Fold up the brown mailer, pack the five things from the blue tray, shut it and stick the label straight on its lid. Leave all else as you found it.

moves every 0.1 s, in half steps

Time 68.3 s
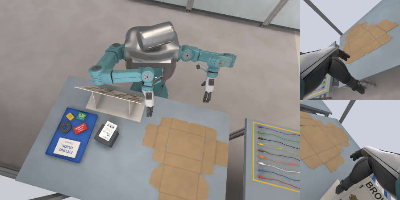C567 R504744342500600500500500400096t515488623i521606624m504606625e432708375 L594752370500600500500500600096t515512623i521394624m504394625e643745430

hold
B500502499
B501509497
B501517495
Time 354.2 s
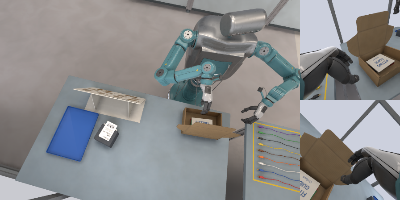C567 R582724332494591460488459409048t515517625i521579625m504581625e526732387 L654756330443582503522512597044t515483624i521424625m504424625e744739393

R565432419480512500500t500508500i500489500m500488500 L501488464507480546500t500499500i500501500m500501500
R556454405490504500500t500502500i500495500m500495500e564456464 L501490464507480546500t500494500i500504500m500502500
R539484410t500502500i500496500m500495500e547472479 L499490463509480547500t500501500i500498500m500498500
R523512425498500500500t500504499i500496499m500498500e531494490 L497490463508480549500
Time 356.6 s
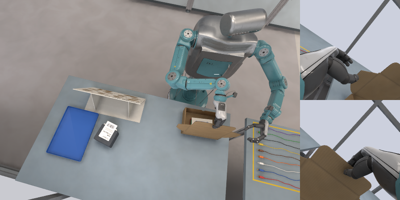C567 R593724307492588454484453413000t515537624i521552625m504552625e542727379 L650748301403517483483500598042t515481624i521425625m504424625e731758392

Rt503529487i498482491m501491495
hold
Ri499482491m501491495
hold
hold
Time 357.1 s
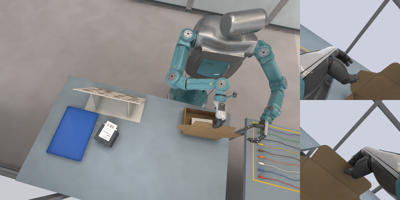C567 R593724307492589454484454413000t516538624i521551625m505552625e542727379 L650748300403517483483500598042t515481624i521425625m504424625e731758392

R500502508485500503500
R502508519470500506500
R505512527462500508500
R505518527458500508500
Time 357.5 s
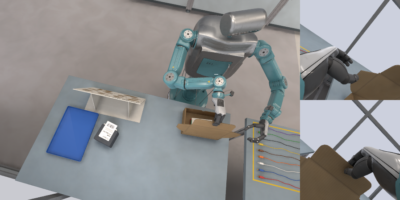C567 R594725311488576436487435425000t516539624i521551625m505552625e539732381 L650748301403517483483500598042t515481624i521425625m504424625e731758392

R503524523456500507500e474540519
R504530521455500509500e478540520
R503538517455500509500e483542523
R503542515455500509500e487544524
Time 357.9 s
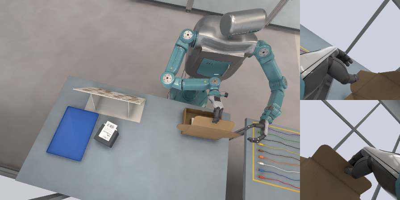C567 R594728315485550415491413451000t516540623i521552625m505553625e534739385 L650748301403517483483500598042t515481624i521425625m504424625e731758391

R502550513457500510500e491546523
R502554509457500510500e498546522
R501556506458500508500e502542519
R501556504458500508500e509538514
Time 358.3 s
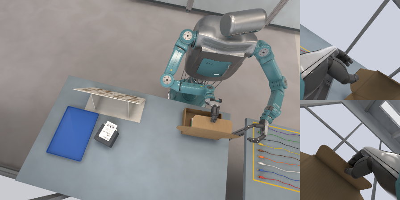C567 R595735317483519403496402481000t516540623i521552625m505552625e533748390 L650748301403517483483500598042t515481624i521425625m504424625e731759391

R499558496457500510500e518534510
R498558489457500510500e527532506
R498556487460500508500e536528503
R498546491470500506500t502519492i499486494m500493497
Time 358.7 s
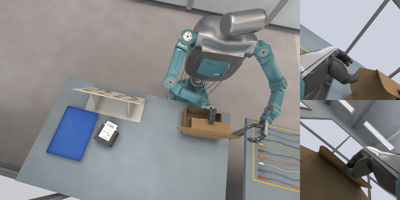C567 R595743316483491402502400509000t516539624i521551625m505552624e538754391 L650748301403517483482500598042t515481624i521425625m504424625e731759391

R500518500496500501500t501507497i500495498m500498499
R502488511523500497500t500501500i499501500m500501500
R503468517540500494500t500500499i499502500m500502500
R503460517544500493500t500500499i500502500m500502500
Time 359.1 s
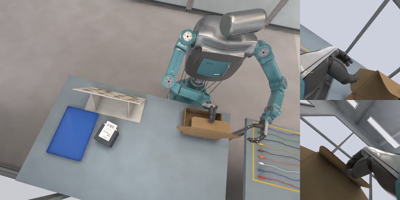C567 R595741319483504402499400496001t516537624i521554625m505554625e536754392 L650748301403517483483500598042t515481624i521425625m504424625e731758391

R502458511545500491500t500498500i500502500m500502500e481474492
R501458504545500491500t499494500i500507500m500506500e491470486
R503456513542500494500t499489501i500514500m500510500e497472485
R505456527536500495500t500487500i499517499m499515500e503476486
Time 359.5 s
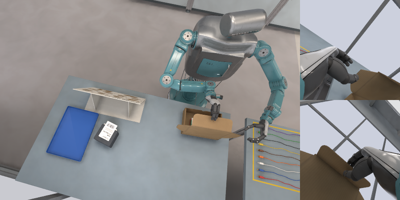C567 R596733321484535408494406466019t515529624i521564625m505563625e533749390 L650748300403517483483500598042t515481624i521425625m504424625e731759391

R509460545521500496500t500491501i500511500e508484489
R510470551i500504500e510492492
R507484536
hold
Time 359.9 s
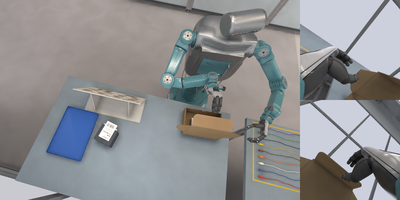C567 R597728330484541410493409460034t515523625i521572625m504572625e534746388 L650748301403517483483500598042t515481624i521425625m504424625e731759391

hold
hold
R477504501506494483500t500498499i500502500m500502500
R453508503512486464500t500496499i500504500m500504500
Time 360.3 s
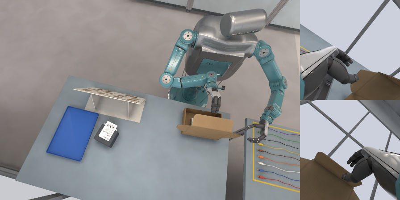C567 R594729330490544411487411457036t515522624i521572625m504573625e533747389 L651748300403517483483500598042t515481624i521425625m504424625e731759391

R436510503514484454500t500496500
R434510503514484452500e422506560
R436512503514482450500e421498568
R436512503516482450500
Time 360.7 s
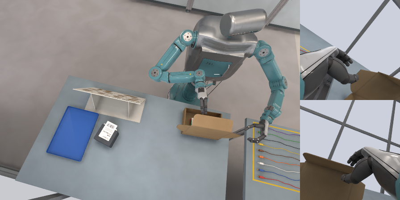C567 R583731331515552416466423446042t515518624i521575625m504576625e517749402 L650748300403517483483500598042t515481624i521425625m504424625e731759391

R434514503516482450500
R434514503514484452500
R434514501514484452500
R435516499516482452500e441464588
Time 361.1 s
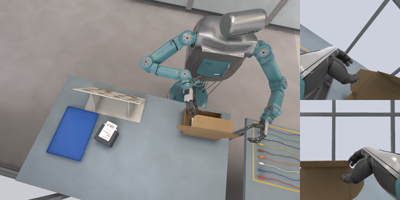C567 R569734331548549427448449431042t515518625i521575625m504576625e502746420 L650748301403517483483500598042t515481624i521425625m504424625e731759391

R431520496516482450500e450460584
R429524490514482450500e462464576 L496500499
R421532476514482450500 L478500489
R416538462515484454500 L459500481
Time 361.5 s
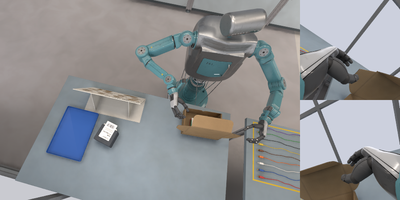C567 R554740328572535440445478420042t515518625i521575625m504576625e494739435 L647748299403517483483500598042t515481624i521425625m504424625e730759390

R424538460512486462500 L454502486
R440534463508488469500 L460500496500498500500
R450530467508490473500 L467500503
R464524464506494479500 L462500507
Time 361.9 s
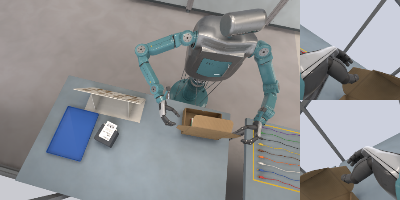C567 R543746322583522449448495415042t515518625i521575625m504576625e492734435 L640748298403517482482500598042t515481624i521425625m504424625e722764387

R506516458505496487500 L454500507
R552510457504498493500 L456500507
R573504470 L475500503
R564502485t500506500i500496501m500496501 Lt500496500i500503500m500504500
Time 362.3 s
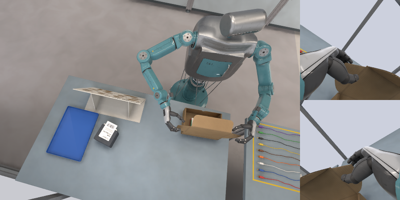C567 R552748314585517451450500413042t515518625i521575625m504576625e496738426 L632748299403517482482500598041t515481624i521425625m504424625e715768386

R536498495 Li500504500
R511500498t500506500i500495500m500495500 Lt500496500i500504500m500504500
Rt500505500i500493500m500494500 Lt500497500i500504500m500504500
R500500500t500505500i500493500m500494500 Lt500497500i500504500m500504500
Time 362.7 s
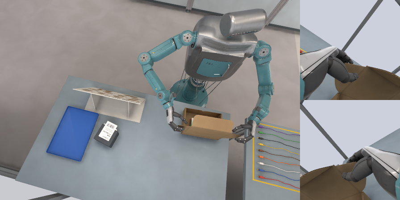C567 R555748313585518450450500414029t515525625i521569626m504570625e498742424 L632748299403517482482500598032t515477624i521430625m504429625e715768386

Rt500504500i500494500m500495500 Lt500497500i500504500m500504500
Rt500505500i500493500m500494500 Lt500497500i500504500m500504500
Rt500504500i500493500m500494500 Lt500497500i500504500m500504500
Rt500504500i500493500m500494500 Lt500497500i500504500m500504500
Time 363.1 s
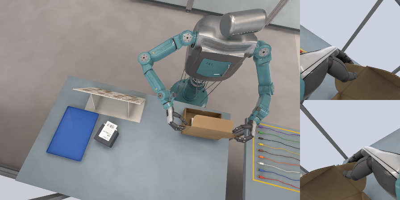C567 R555748313585518450450500414015t515531625i521561626m504562626e498742424 L632748299403517482482500598024t516473624i521435625m504434625e715768386

Rt500505500i500493500m500494500 Lt500497500i500504500m500504500
Rt500505500i500493500m500494500 Lt500497500i500504500m500504500
Rt500505500i500493499m500494500 Lt499496500i500504500m500504500
Rt500505500i500495499m500494500 Li500504500m500504500
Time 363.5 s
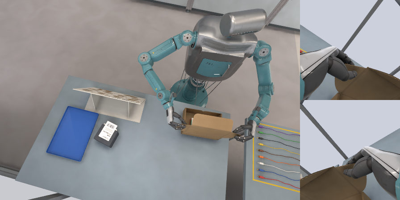C567 R555748313585518450450500414002t515536625i521552626m504554626e498742424 L632748299403517482482500598014t515469624i521440625m504440625e715768386

Rt500504499i500495498m500499499 Lt500496500i500504500m500504500
Rt501515494i499489495m500497497 Lt500496500i500504500m500504500
Rt503525488i498482492m500494495 Lt500496500i500505500m500504500
Rt503529486i497480491m500491495 Lt500496500i500505500m500505500
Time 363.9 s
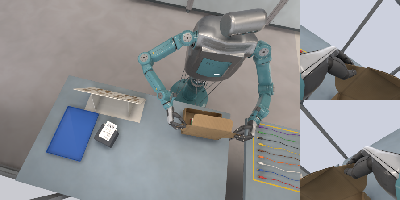C567 R555748313585518451450500414000t515539624i520551626m504553624e498742424 L632748299403517482482500598004t515465624i521445625m504445625e715768386

Lt500496500i500505500m500505500
Ri499480490m501492496 Lt500496500m500499500
Lt500497499i500503499m500501499
Lt501486495i499509496m500505497
